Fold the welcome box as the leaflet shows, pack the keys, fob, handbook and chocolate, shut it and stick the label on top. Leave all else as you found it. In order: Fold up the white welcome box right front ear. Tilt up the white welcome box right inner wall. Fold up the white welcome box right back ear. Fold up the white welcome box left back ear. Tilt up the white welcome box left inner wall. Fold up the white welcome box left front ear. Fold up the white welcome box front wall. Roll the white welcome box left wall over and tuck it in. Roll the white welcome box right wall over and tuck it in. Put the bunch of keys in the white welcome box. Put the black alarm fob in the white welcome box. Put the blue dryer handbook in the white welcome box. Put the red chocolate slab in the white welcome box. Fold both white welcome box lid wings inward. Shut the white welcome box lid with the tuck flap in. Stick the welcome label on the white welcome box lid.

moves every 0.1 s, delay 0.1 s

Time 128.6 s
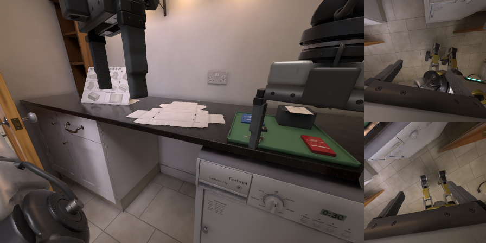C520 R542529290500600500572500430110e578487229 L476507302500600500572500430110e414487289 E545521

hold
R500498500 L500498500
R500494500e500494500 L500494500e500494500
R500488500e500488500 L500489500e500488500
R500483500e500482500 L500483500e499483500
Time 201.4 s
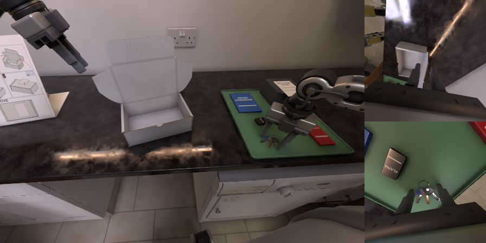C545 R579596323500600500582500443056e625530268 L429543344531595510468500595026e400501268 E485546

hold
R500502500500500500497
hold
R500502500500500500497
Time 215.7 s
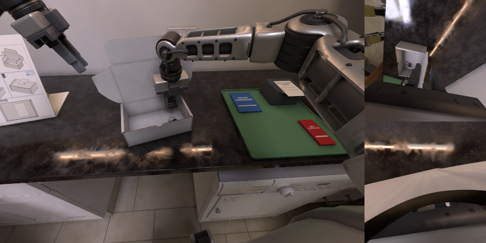C545 R489584355495599513595500533031e557521321 L429542344531595510468500595026e401500268 E485546

R500517500500500500509
R500506500
hold
R500501500
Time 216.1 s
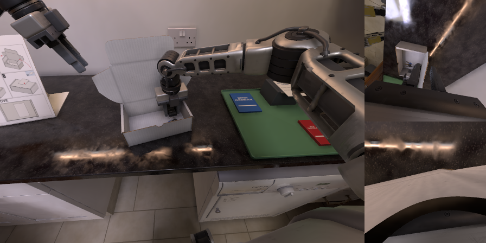C545 R489596355496599513595499533040e556525322 L429542344531595510468500595026e401500268 E485546

hold
hold
R500478499e504485498
R501455498e506474497
R502444497e507472496
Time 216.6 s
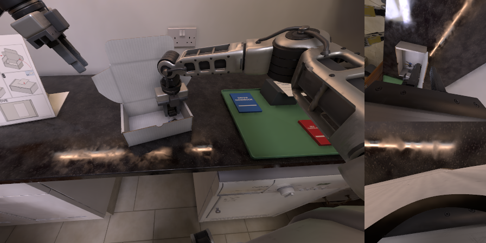C545 R489595355496599513595499533040e557523322 L429542344531595510468500595026e401500268 E485546

R505450496500500500505e510476495
R518461492499501500500
R532473487498503500526
R543489486498504499500
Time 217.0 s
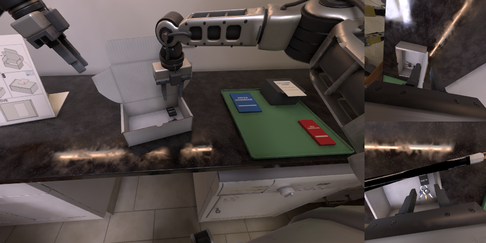C545 R492572353496599513595500532045e562513320 L429542344531595510468500595026e401500268 E485546

R548502488498504499526
R551508495497504499500
R551506503497505499512
R550504511497505499500e532505486
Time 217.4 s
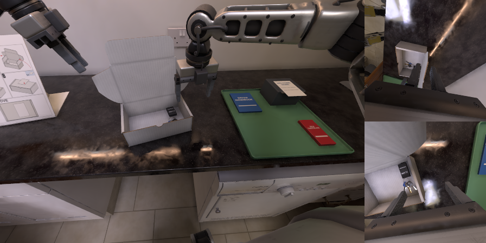C545 R512570349497599510596500527097e580513315 L429542344531595510468500595026e401500268 E485546

R549503516497505499500e527503486
R549502519497505499500
R549501519498504499500
R548501519498504499500
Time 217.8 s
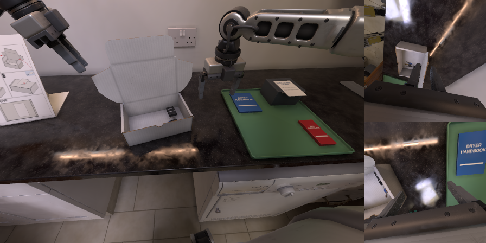C545 R533571355499600506598500519110e593515309 L429542344531595510468500595026e401500268 E485546

R548502519498505499500
R548502520498505499500
R549502519497505499500
R548501519497504500500e505501496
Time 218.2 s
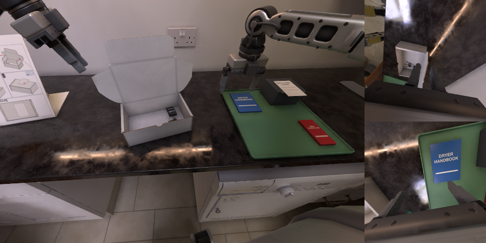C545 R554572363500600503599500513110e599518305 L429542344531595510468500595026e401500268 E485546

R544501518498504500500e502499498
R528500511
hold
hold
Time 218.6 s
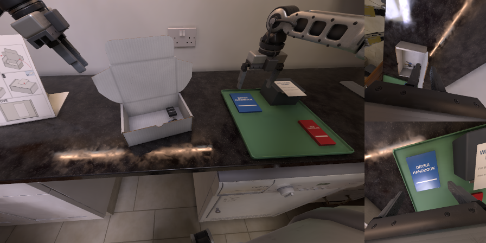C545 R571573370500600500600500507110e601518304 L429542344531595510468500595026e401500268 E485546

R499500500
hold
hold
R500520507
R500541512
